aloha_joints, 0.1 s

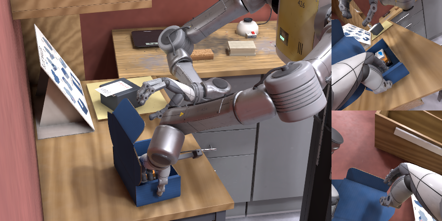R joints 53 26 -93 107 -48 -94 117, 592 44 208, 86 22 -46, 49 -12 86, 42, tips 14 22 134, 25 80 135, 7 80 135, -11 81 131. L joints 73 59 -95 97 119 -33 -56, 610 207 44, 0 0 -100, -8 100 0, 12, tips 16 -38 133, 26 -65 134, 7 -65 134, -12 -65 131. Torso joints 862. Base. Camera 896 1332 911, -23 -85 -47, -96 27 -1
[1.266, 1.029, -1.650, 1.691, 2.081, -0.584, -0.974, 0.11, 0.016, -0.038, 0.133, 0.026, -0.065, 0.134, 0.007, -0.065, 0.134, -0.012, -0.065, 0.131, 0.924, 0.460, -1.620, 1.864, -0.843, -1.647, 2.037, 0.40, 0.014, 0.022, 0.134, 0.025, 0.080, 0.135, 0.007, 0.080, 0.135, -0.011, 0.081, 0.131, 0.862, 0.000, 0.000, 0.000]

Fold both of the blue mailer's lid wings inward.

[1.310, 1.060, -1.666, 1.734, 2.094, -0.588, -0.950, 0.20, 0.016, -0.033, 0.133, 0.026, -0.070, 0.135, 0.007, -0.070, 0.135, -0.012, -0.070, 0.131, 0.909, 0.504, -1.600, 1.907, -0.815, -1.612, 2.084, 0.40, 0.014, 0.022, 0.134, 0.025, 0.080, 0.135, 0.007, 0.081, 0.135, -0.011, 0.081, 0.131, 0.863, 0.000, 0.000, 0.000]
